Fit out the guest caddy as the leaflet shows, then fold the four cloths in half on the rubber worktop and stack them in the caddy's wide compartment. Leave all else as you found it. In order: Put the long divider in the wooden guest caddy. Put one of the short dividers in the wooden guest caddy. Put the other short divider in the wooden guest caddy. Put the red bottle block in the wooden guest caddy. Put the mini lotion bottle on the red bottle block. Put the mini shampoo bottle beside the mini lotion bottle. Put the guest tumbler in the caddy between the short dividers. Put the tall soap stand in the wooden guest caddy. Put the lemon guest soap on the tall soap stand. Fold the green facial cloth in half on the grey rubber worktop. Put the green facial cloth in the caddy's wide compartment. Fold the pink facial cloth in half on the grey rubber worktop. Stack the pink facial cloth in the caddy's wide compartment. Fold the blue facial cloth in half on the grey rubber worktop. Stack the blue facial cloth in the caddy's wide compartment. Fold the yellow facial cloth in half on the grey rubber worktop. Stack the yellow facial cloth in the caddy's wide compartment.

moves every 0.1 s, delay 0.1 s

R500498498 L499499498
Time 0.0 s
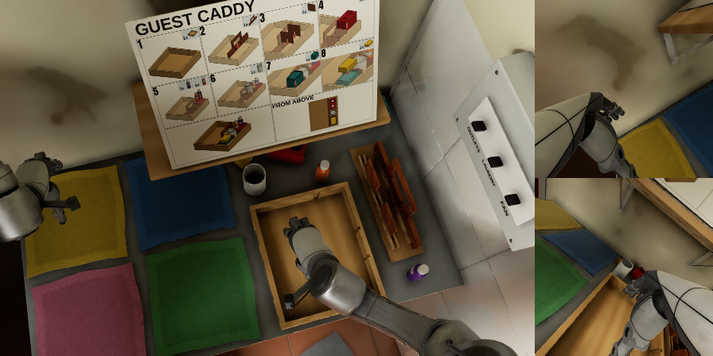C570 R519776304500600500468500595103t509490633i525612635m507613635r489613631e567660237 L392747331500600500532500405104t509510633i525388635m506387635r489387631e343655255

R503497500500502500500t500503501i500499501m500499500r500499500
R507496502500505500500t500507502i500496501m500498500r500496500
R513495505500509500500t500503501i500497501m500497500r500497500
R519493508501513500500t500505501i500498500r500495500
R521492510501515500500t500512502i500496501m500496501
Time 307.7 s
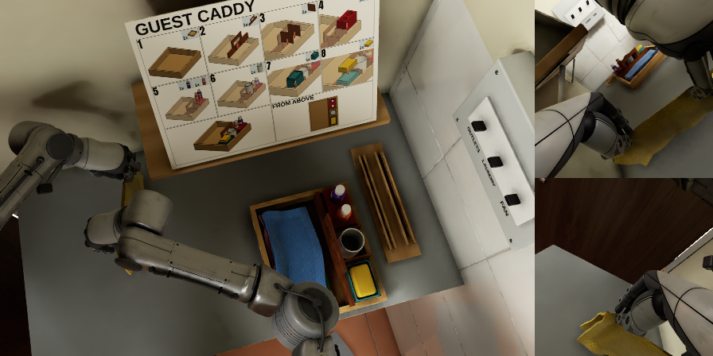C570 R424771306496600501400496502000t518546633i526560636m507560635r489554631e524734259 L425771347503600507400503499000t518454632i525439635m507437636r489444631e374703266

Rt503525488 Lt502477489 B494499489
Rt503525488 Lt502477489
Rt503525488 Lt502477489
Rt503525488 Lt502477489
Rt503525488 Lt502477489
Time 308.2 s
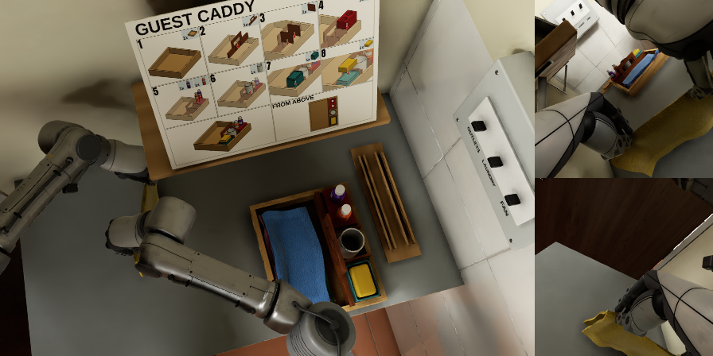C570 R428772306496600500400496506000t518546633i526560636m507560635r489554631e526734257 L430772348503600507400503502000t518454632i525439635m507437636r489444631e377703267

Rt503525488 Lt502477489
Rt503525488 Lt502477489
Rt503525488 Lt502477489
Rt503525488 Lt502477489
Rt503525488 Lt502477489
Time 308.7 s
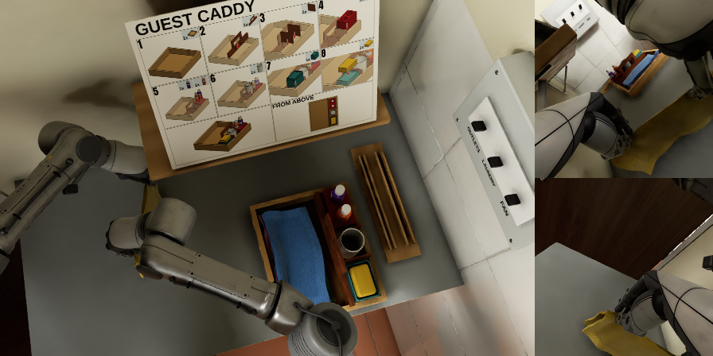C570 R428771306496600500400496506000t518546633i526560636m507560635r489554631e526734257 L431771347503600507400503502000t518454632i525439635m507437636r489444631e377703267

Rt503525488 Lt502477489
Rt503525488 Lt502477489
Rt503525488 Lt502477489
Rt503525488 Lt502477489
Rt503525488 Lt502477489
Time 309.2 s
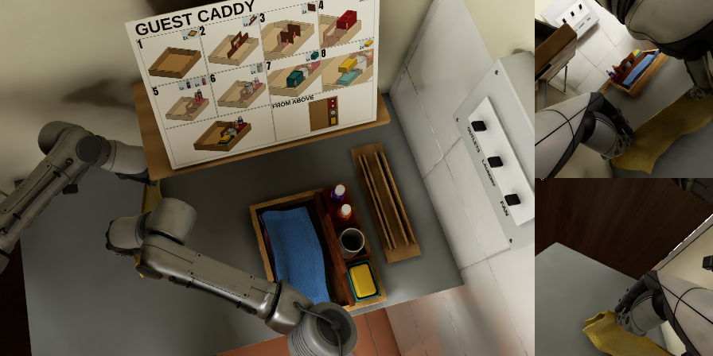C570 R428771306496600500400496506000t518546633i526560636m507560635r489554631e526734257 L431771347503600507400503502000t518454632i525439635m507437636r489444631e376703267

Rt503525488 Lt502477489
Rt503525488 Lt502477489
Rt503525488 Lt502477489
Rt503525488 Lt502477489
Rt503525488 Lt502477489
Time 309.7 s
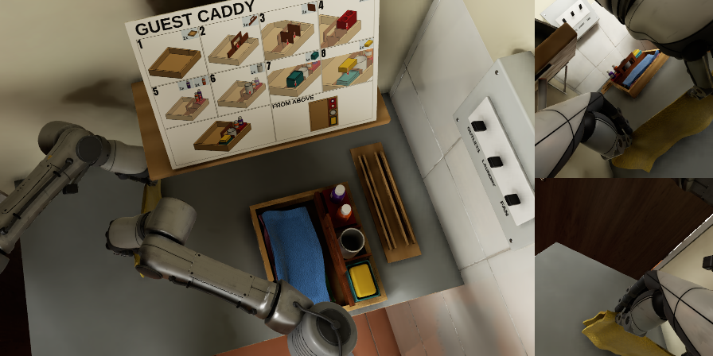C570 R428771306496600500400496506000t518546633i526560636m507560635r489554631e526734257 L431771347503600507400503502000t518454632i525439635m507437636r489444631e376703267

Rt503525488 Lt502477489
Rt503525488 Lt502477489
R501499498t503525488 Lt502477489
R504498493500499500500t503525488 L503498493500499500500t502477489
R507498487500498500500t503525488 L505497487500498500500t502477489
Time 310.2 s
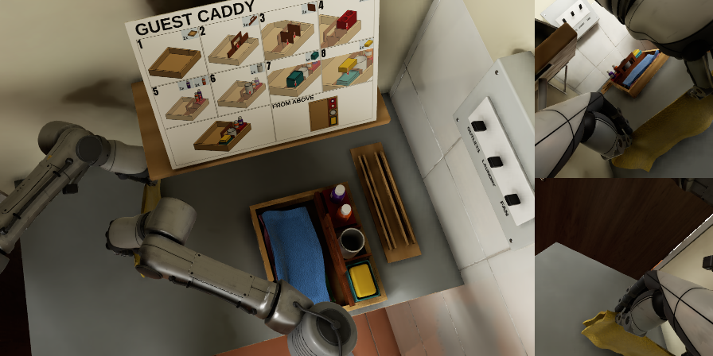C570 R428771306496600500400496506000t518546633i526560636m507560635r489554631e526734257 L431772347503600507400503502000t518454632i525439635m507437636r489444631e376703267

R510497480500497500500t503525488 L507496481500497501500t502477489
R514496476500496500500t503525488 L509496476499497501500t502477489
R517496474500496500500t503525488 L511496473499497500500t502477489
R518498475499496500500t503525488 L511497474499496500500t502477489e488490493
R518498476499495500500t503525488 L510498475499496500500t502477489e491487494
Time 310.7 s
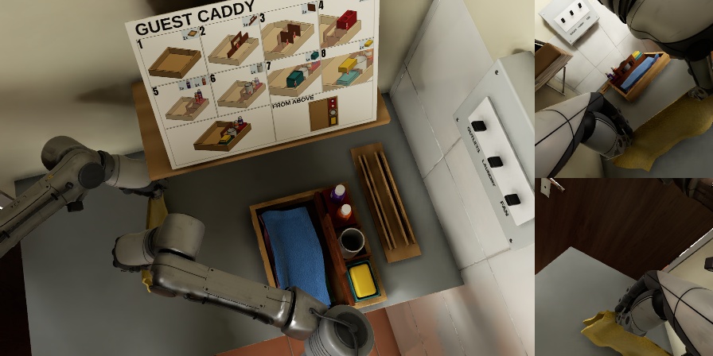C570 R434770296496600501400496500000t518546633i526560636m507559635r489554631e535738255 L434770337502600506400502497000t518454632i525439635m507437636r489444631e367698262

R518498476499495500500t503525488 L510498475499496500500t502477489e492490495
R520498477499495500500t503525488 L512498475499496500500t502477489
R522499477500495499500t503525488 L514498475499496500500t502477489
R525499477500495499500t503525488 L516498476498496500500t502477489
R526499478499495500500t503525488 L519498477498496500500t502477489
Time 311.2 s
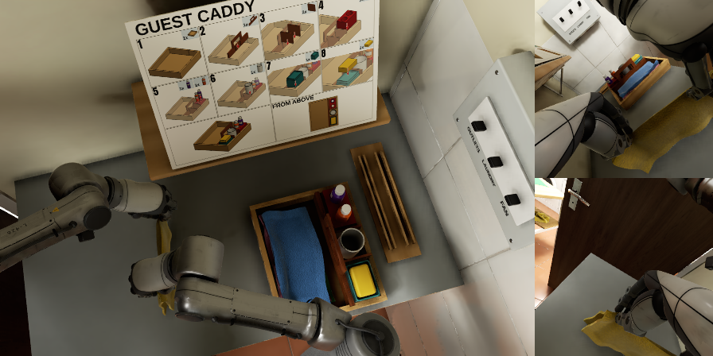C570 R445770282497600501401497490000t518546633i526560636m507559635r489554631e551742251 L441770322501600504401502488000t518454632i525439635m507437636r489444631e361690257

R528499480499495500500t503525488 L521498479499496499500t502477489
R528499482499495500500t503525488 L522499481499495499500t502477489
R527499485499495500500t503525488 L521499484499496500500t502477489e511488505
R527499488500495500500t503525488 L521499486499496500500t502477489e513489506
R528500491500496499500t503525488 L522500488t502477489e514493507
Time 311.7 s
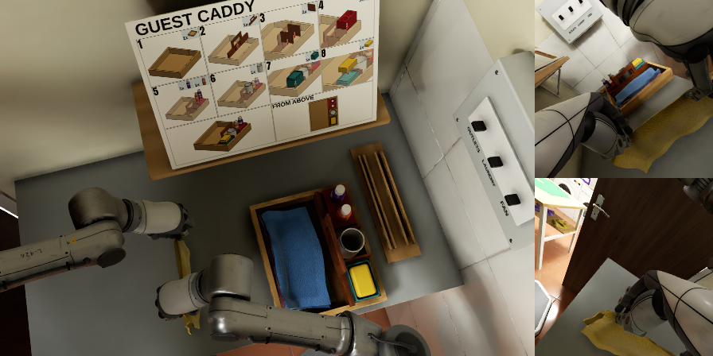C570 R458770273496600500402496482000t518546633i525560636m507559635r489554631e562743247 L451770313501600502402502481000t518454632i525439635m507438636r489444631e363684258

R528501492499497499500t503525488 L523501490500498500500t502477489e516497509
R526501494499497500500t503525488 L522500493500498500500t502477489
R524502496t503525488 L522502494499498499500t502477489
R520504498500498500500t503525488 L518504497499498499500t502477489
R516506500t503525488 L514505499t502477489
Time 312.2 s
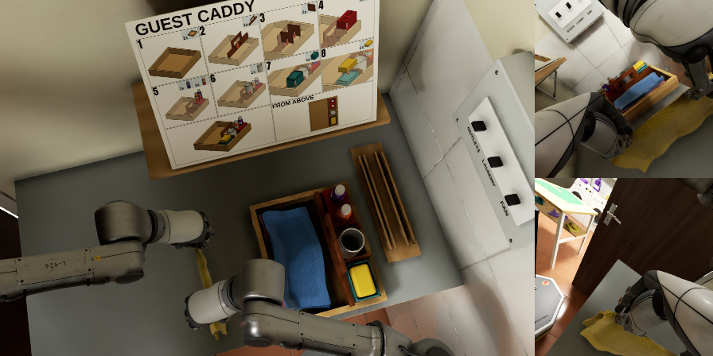C570 R473770269496600499403496476000t518546633i525560636m507559635r489554631e574743242 L463770309502600501403502476000t518454632i525439635m507438636r489444631e370681261

R509508500t503525488 L509507500t502477489
R503509499t503525488 L504510499t502477489
R498510498500500499500t503525488 L498511498t502477489
R494511497t503525488 L493511496t502477489e500504501
R490511496t503525488 L490510495t502477489e499502500
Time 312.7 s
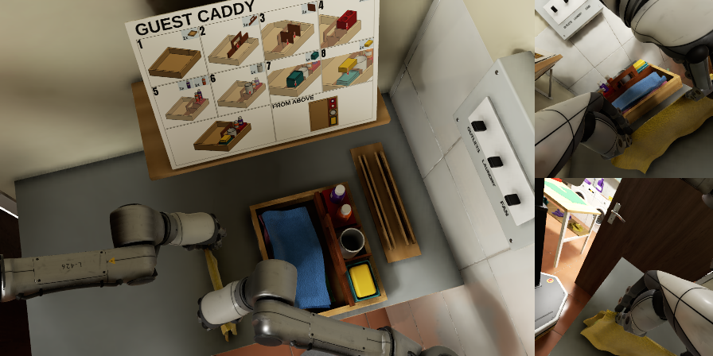C570 R477775269496600499403496475000t518546633i525560636m507559635r489554631e577745239 L467775309502600500403502475000t518454632i525439635m507438635r489444631e374684264

R488509496t503525488 L489509496t502477489e494506498
R487509495t503525488 L487510495t502477489
R486510495t503525488 L486510494t502477489
R485511495t503525488 L486511494t502477489
R485511494t503525488 L485512494t502477489
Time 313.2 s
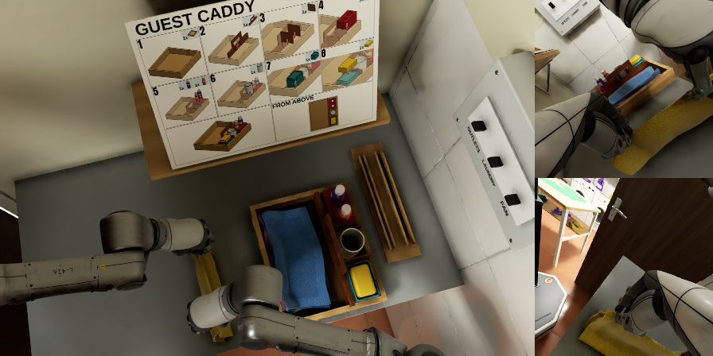C570 R470782267497600499403497475000t518546633i525560636m507559635r489554631e571750240 L459782307502600500403502475000t518454632i525439635m507438635r489444631e369687262

R485512494t503525488 L484512494t502477489
R484513494500500499500t503525488 L485513494501499499500t502477489
R484514495501500498500t503525488 L485515494501499498500t502477489
R484515495501500498500t503525488 L484515494500500498500t502477489
R485516494501500498500t503525488 L485515494500500498500t502477489
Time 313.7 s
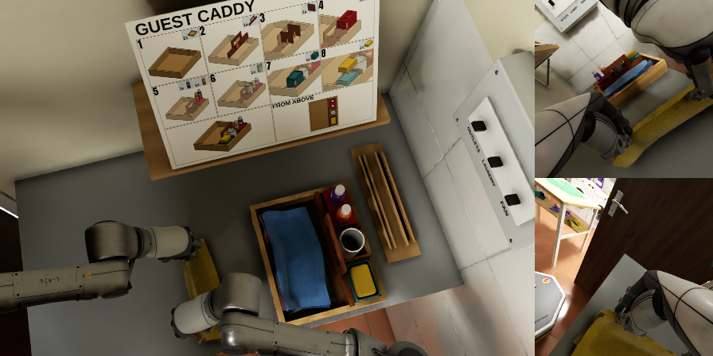C570 R461790265499600499403499475000t518546633i525560636m507559635r489554631e563755241 L450790305504600501403504474000t518454632i525439635m507438635r489444631e362692258

R487515494501500498500t503525488 L486515494501500498500t502477489
R487514495501500497500t503525488 L487515494501500497500t502477489
R487513495501500497500t503525488 L487514494501500497500t502477489e492509495
R487512495502500497500t503525488 L487512494501500497500t502478489e494509496
R488512495502500497500t503525488 L489512494501500497500t502478490
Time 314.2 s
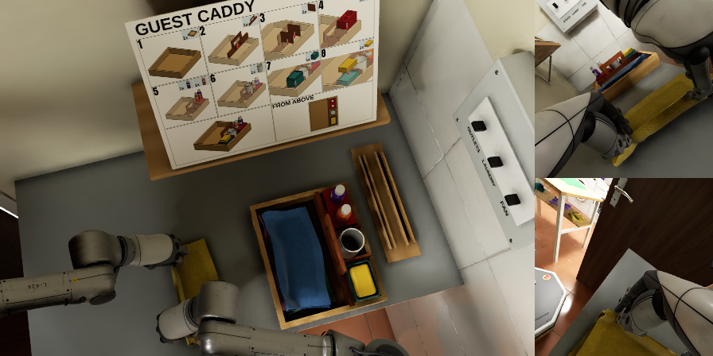C570 R453798263505600501403505475000t518546633i525560636m507559635r489554631e554758242 L442798303509600502404510475000t518454632i525439635m507438636r489444631e357697255

R491510496501500497500t503525488 L492510495501500497500t502478490
R493508497501500497500t503525488 L493508496501500497500t502478490
R495505497501500498500t503525488 L496505497t502478490
R497503498t503525488 L499503497501500499500t502478490
Rt503525488 L501501498t502478489
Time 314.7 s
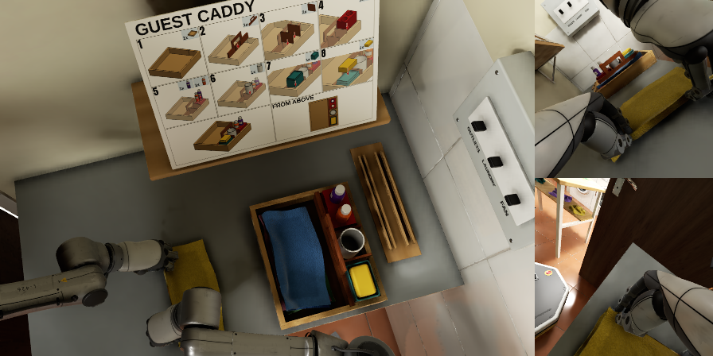C570 R449803262510599502404510475000t518546633i525560636m507559635r489554631e549759242 L438803302514599504404515475000t518453632i525439635m507438636r489444631e352703252

R501500499t503525488 Lt502478489r500501500
Rt503525488 Lt502478490
Rt503525488 Lt502478490
Rt503525488 Lt502478490
Rt503525488 Lt502478489
Rt503525488 Lt502478489
Rt503525488 Lt502478489
Rt503525488 L502500498t502478490
Rt503525488 Lt502478490
